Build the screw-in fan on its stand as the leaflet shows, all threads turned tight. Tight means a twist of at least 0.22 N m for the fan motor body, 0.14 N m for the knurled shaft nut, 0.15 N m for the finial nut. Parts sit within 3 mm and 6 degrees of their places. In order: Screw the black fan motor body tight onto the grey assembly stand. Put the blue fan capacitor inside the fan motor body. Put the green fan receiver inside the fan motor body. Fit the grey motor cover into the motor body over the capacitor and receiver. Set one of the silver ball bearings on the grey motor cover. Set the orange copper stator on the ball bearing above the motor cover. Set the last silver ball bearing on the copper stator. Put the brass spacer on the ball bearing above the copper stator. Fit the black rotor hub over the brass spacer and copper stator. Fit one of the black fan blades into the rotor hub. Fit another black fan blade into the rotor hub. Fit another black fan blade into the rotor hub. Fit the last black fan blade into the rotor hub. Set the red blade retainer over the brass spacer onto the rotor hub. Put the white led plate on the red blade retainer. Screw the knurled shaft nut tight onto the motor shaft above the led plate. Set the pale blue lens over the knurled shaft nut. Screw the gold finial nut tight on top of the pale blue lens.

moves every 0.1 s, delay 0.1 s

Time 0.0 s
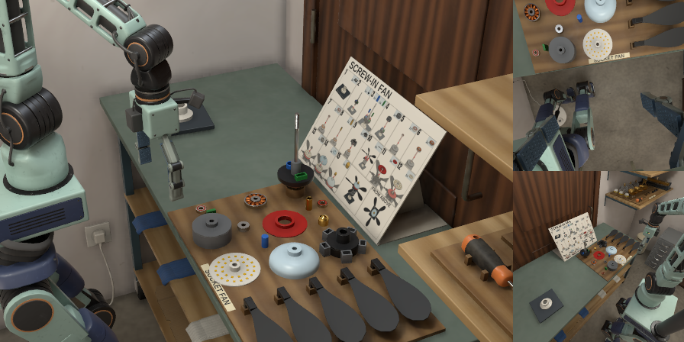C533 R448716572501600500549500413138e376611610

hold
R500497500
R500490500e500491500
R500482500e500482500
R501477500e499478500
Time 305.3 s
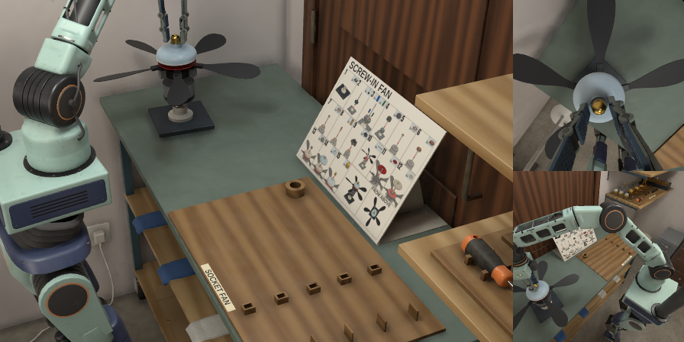C533 R439716751500600501599500487035e422628666

R500500500500446500500
R500500500500445500500
R500500500500445500500
R500500500500446500500
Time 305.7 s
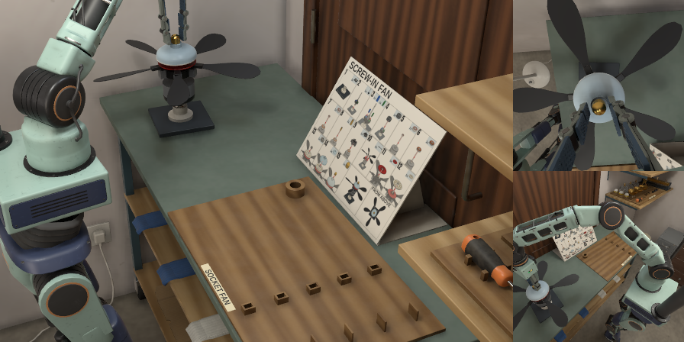C533 R439716751500600501576500565035e428630664

R500500500500446500500
R500500500500446500500
R500500500500446500500
R500500500500445500500
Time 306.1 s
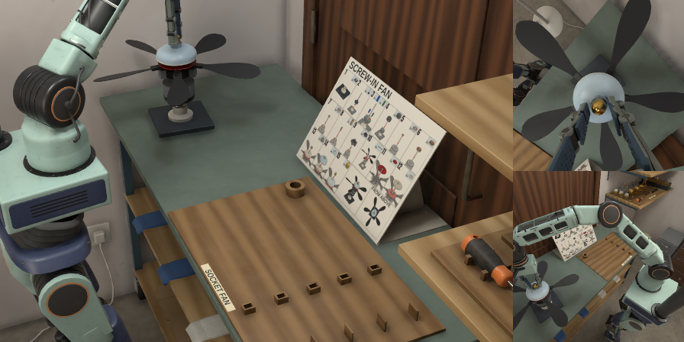C533 R440716751500600501504499600035e432632663

R500500500500445500500
R500500500500446500500
R500500500500463500500
R500500500500485500500
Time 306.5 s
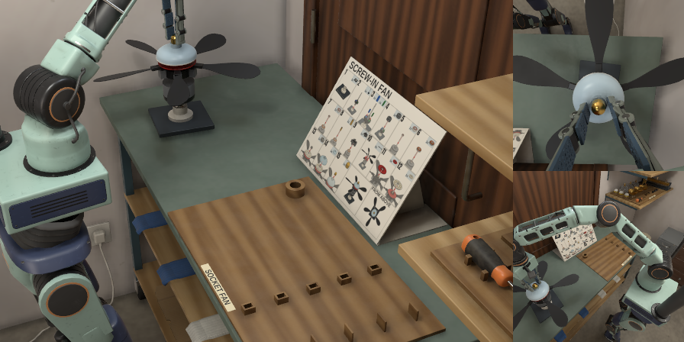C533 R440716751499600501431499573035e436635663

R500500500500497500500
hold
R500500500500500500464
hold
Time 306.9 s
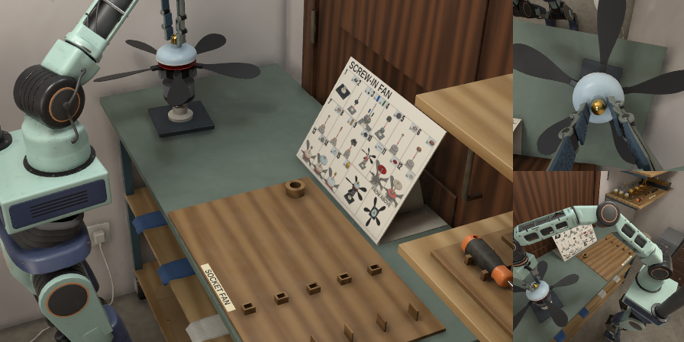C533 R440716751499600501426499568035e437635663

hold
hold
hold
hold
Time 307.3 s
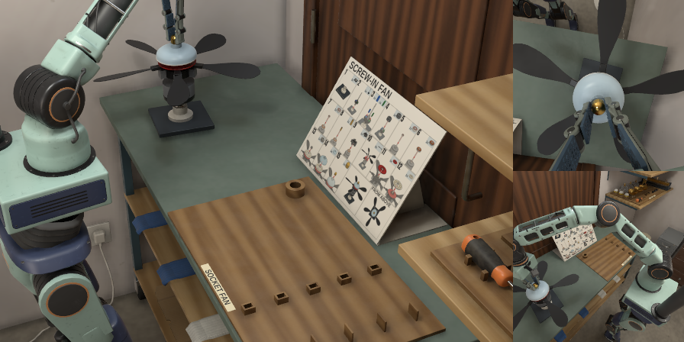C533 R440716751499600501426499568023e437635663

R500500500500501500500
R500500500500517500500
R500500500500539500500e495497502
R500500500500551500500
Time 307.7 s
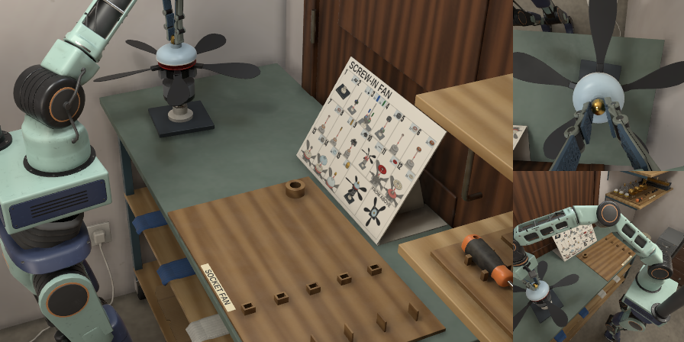C533 R440716751499600501440499580023e436635663

R500500500500554500500
R500500500500555500500
R500500500500555500500
R500500500500554500500
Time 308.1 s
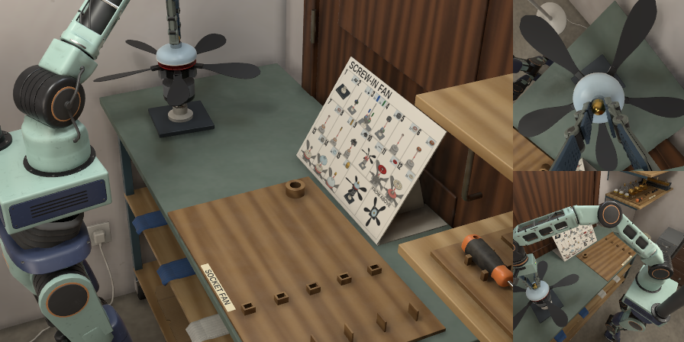C533 R440716751499600501518499598023e432632663

R500500500500554500500
R500500500500555500500
R500500500500554500500
R500500500500554500500
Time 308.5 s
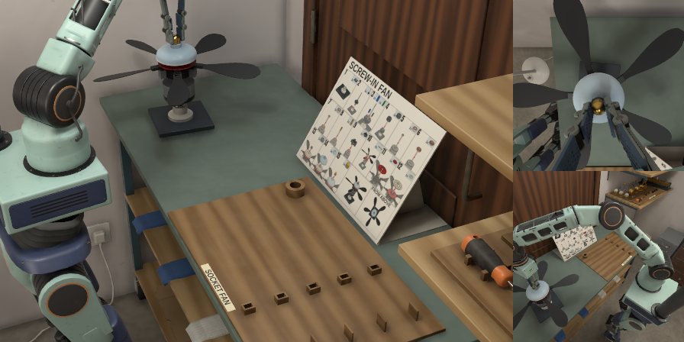C533 R440716751499600501585500553023e428630664

R500500500500554500500
R500500500500554500500e493498502
R500500500500554500500
R500500500500555500500
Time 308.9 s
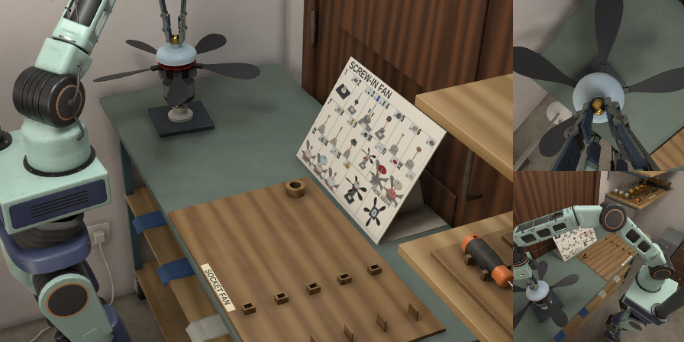C533 R440716751500600501597501475023e423628665

R499500500500555500500
R499500500500555500500
R499500500500555500500
R499500500500554500500
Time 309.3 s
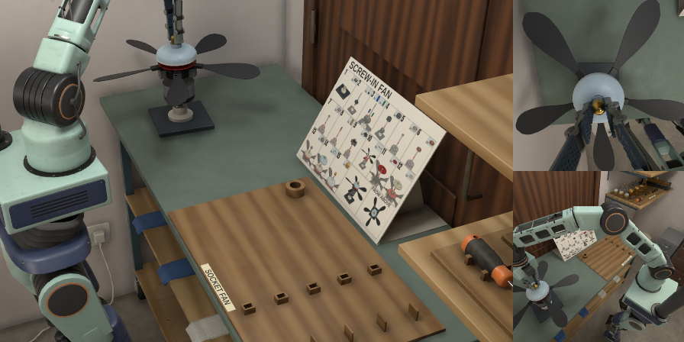C533 R440716751500600501547501412023e419627667

R499500500500555500500
R499500500500554500500
R499500500500555500500
R499500500500556500500
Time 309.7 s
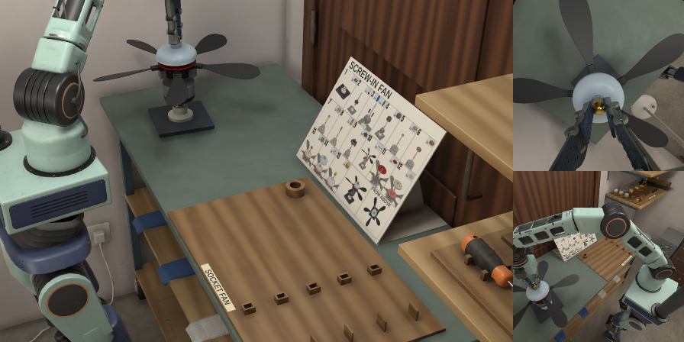C533 R440716751500600501467500406023e414627668

R499500500500555500500
R499500500500546500500
R499500500500532500500
R500500499500526500500
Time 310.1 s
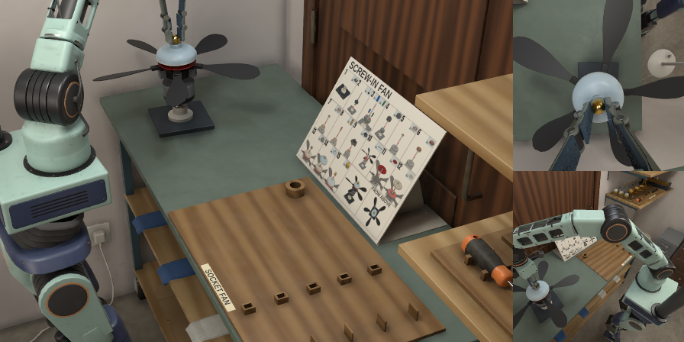C533 R439716751500600501413500451023e410627670

R500500499500524500500
R500500499500516500500
hold
R500500499499502500500
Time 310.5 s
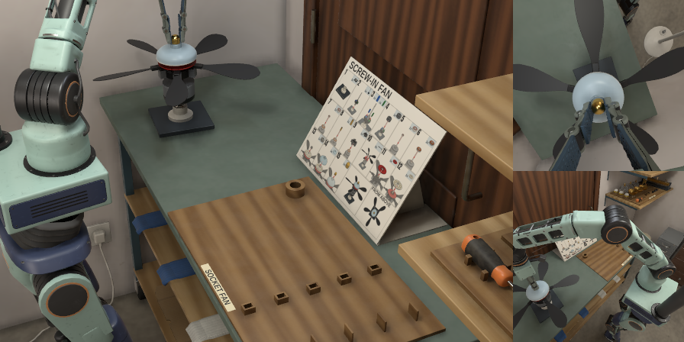C533 R440716751500600501403500477022e408627670

hold
R500500499500500500500
hold
hold
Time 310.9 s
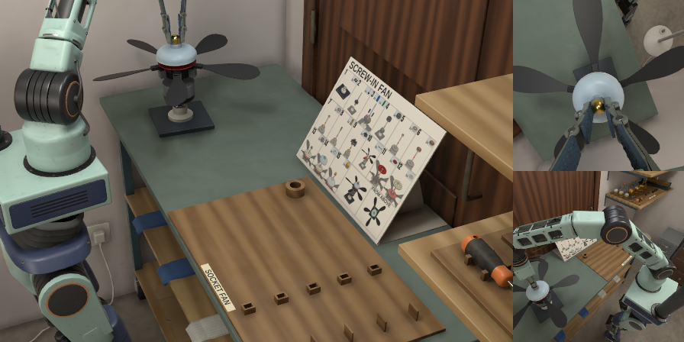C533 R440716751500600501403500478022e408627670

R500500499500509500500
R500501499500519500500
R499501500500523500500
R499501500500524500500
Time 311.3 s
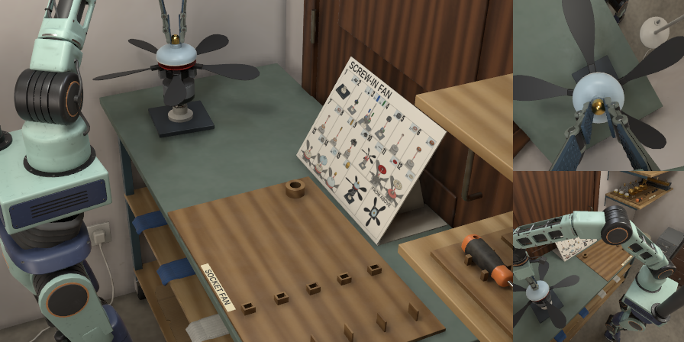C533 R440716751500600501400500495022e407627670

R499501500500523500500
R500501500500522500500
R500501500499514500500
hold
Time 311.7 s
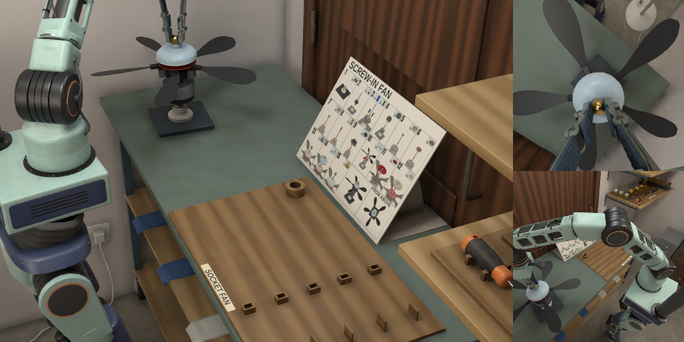C533 R440716751500600501403500526022e405627671

R500501500500502500500
hold
hold
R500501500500501500516
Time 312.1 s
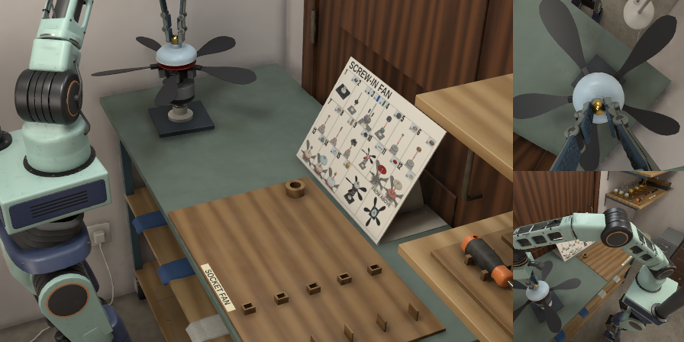C533 R440716751500600501404500528022e405628671

hold
hold
hold
R500498500
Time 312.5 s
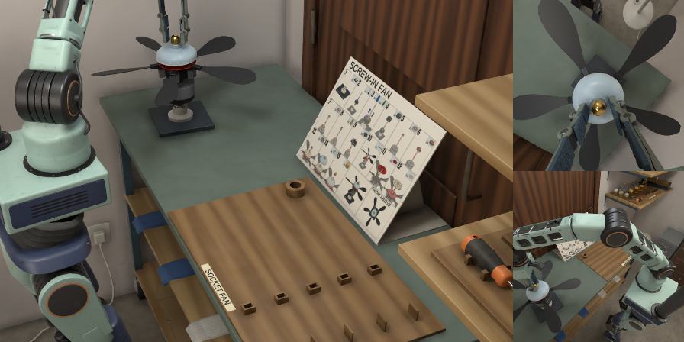C533 R440717751500600500404500529038e405628671

R500492500
R500483500500499500500
R498470501500497500500
R493464501500492500500
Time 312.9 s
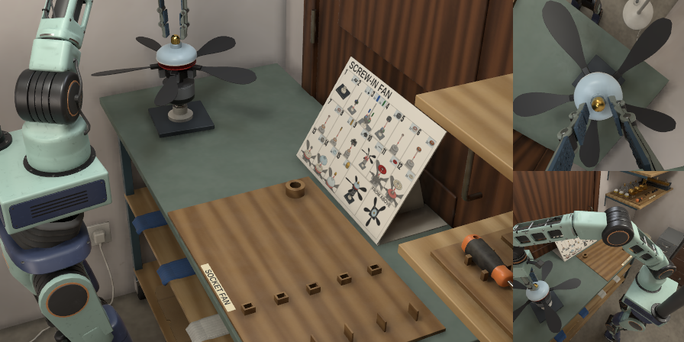C533 R439711751500600500404500528038e405627671

R481475502500477500500
R469495504500462500500
R463513505499455500500
R462522505499453500500
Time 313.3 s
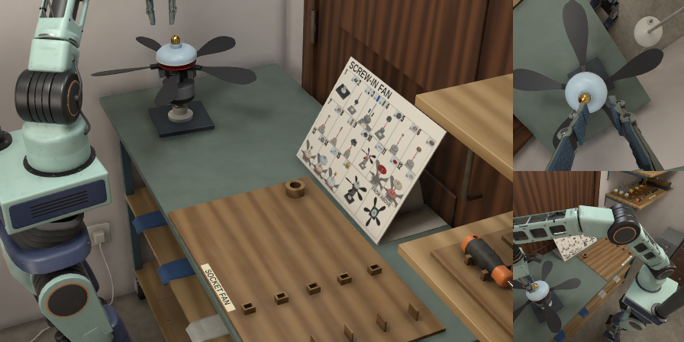C533 R430704752500600501401500486038e403624668

R461526504500452500500
R462526504500452500500
R461526504500451501500
R461528505500452501500
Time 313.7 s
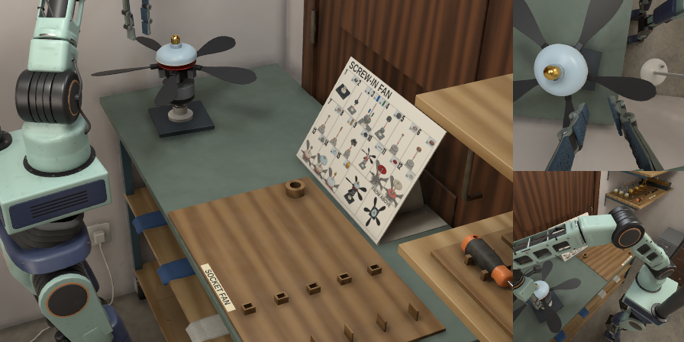C533 R413715754500600500436500423038e399624669

R462527505501453500500
R462527504500453500500
R468528504500460501500
R475530504500468501500
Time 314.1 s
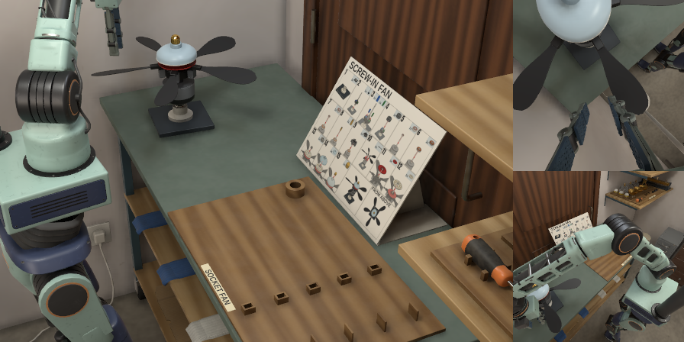C533 R396727756500600500501500400038e396627672

R487526502500482500500e503510508
R495519500e504506505
R501510499e502503502
R501503500
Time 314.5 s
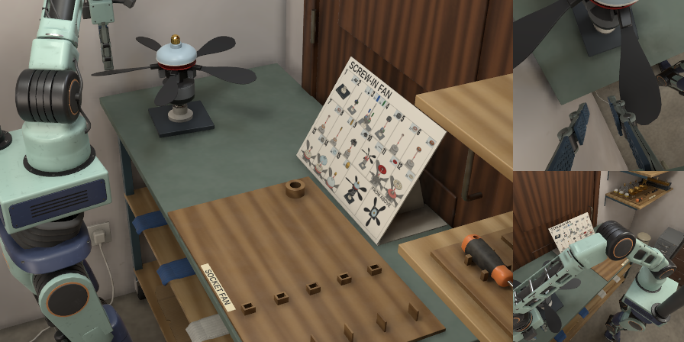C533 R390737757500600500524500403038e397631676

hold
hold
R501500499
R501500497
R501500495
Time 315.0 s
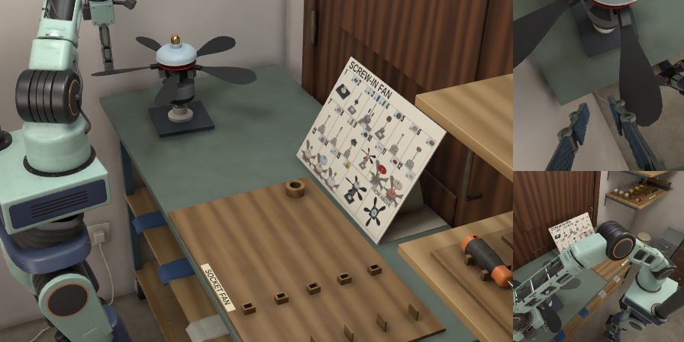C533 R391737756500600500524500403038e397632676

R501500495500499501500
R501499495
R501499495500498500500
R499500495500497500500
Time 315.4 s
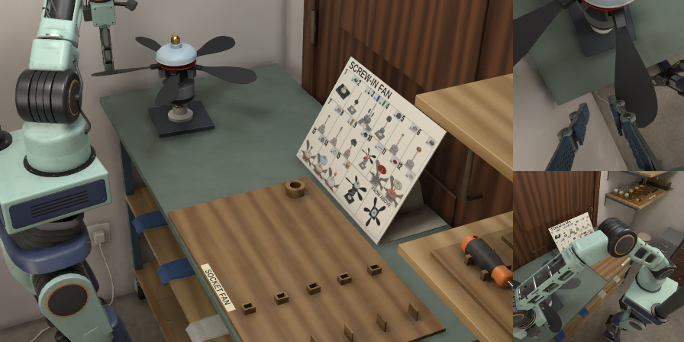C533 R391737754499600500525501403038e397630674

R499501494500497500500
R500500494500497500500
R500499495500497500500
R500500497500498500500
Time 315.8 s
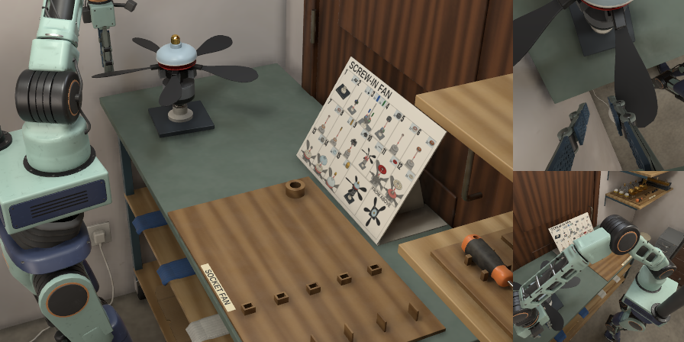C533 R391737752499600501530501404038e398628673

hold
hold
R500498502
R500496505
R500491504
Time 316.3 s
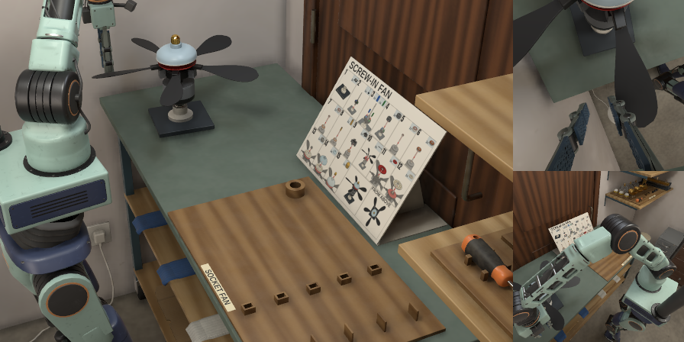C533 R391737752499600501531501405038e398627672

R500485501
R499473499500498500500
R499464497500495500500
R497462491500486500500
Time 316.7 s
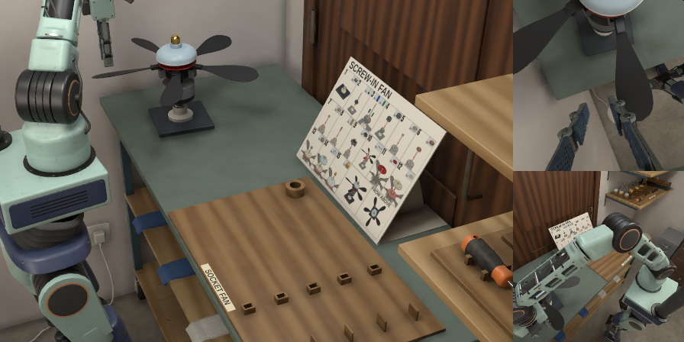C533 R391730752499600500532501405038e398626671

R495466483500475500500
R493469476499466500500
R492470473499461500500
R492473474499462500500
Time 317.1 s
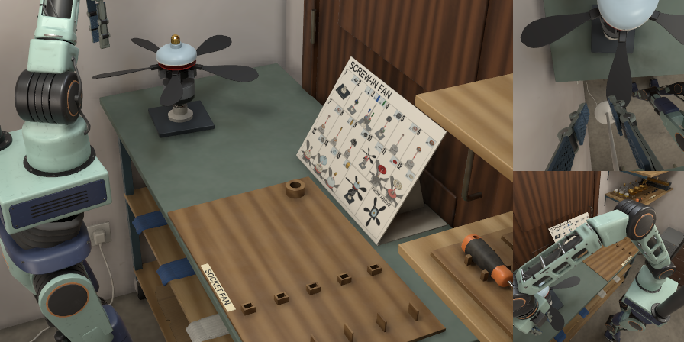C533 R389714746499600501563501422038e399617662

R493476476499465500500
R495483483499475500500
R497490490499485500500
R499496496499493500500
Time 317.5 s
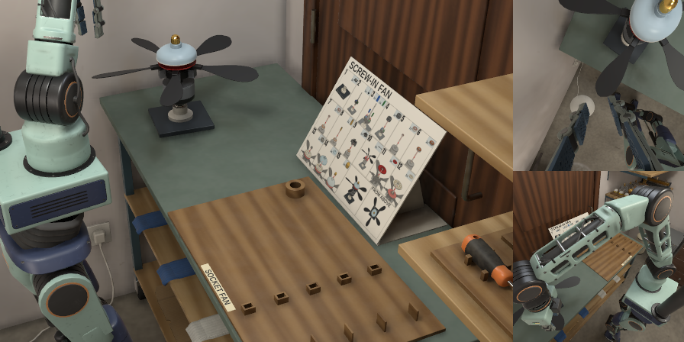C533 R386704736500600501592501462038e400610652

hold
R500500500
hold
hold
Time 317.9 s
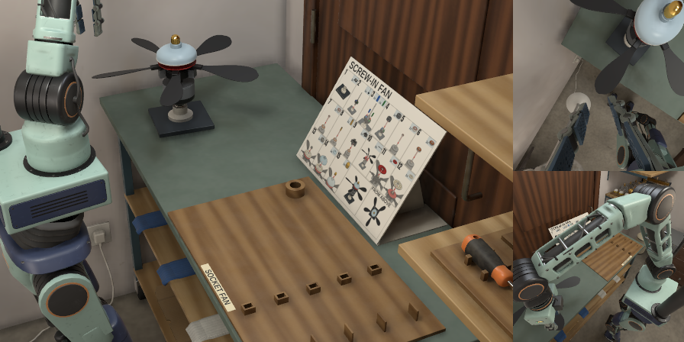C533 R385703735500600500595500468038e400609651

hold
hold
hold
hold
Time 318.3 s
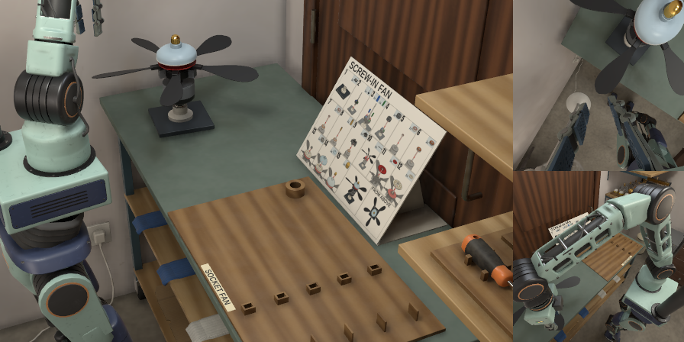C533 R385703735500600500595500467038e400609651

hold
hold
hold
hold
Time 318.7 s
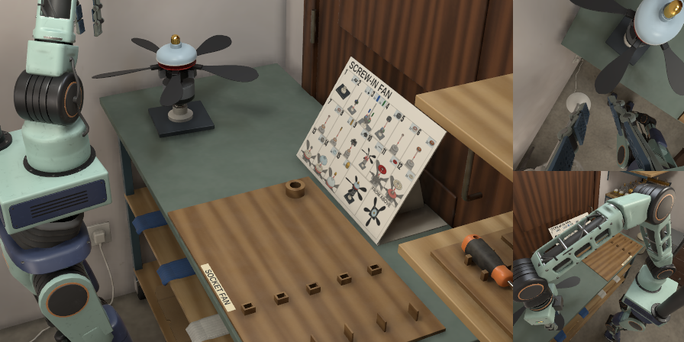C533 R385703735500600500595500467038e400609651

done
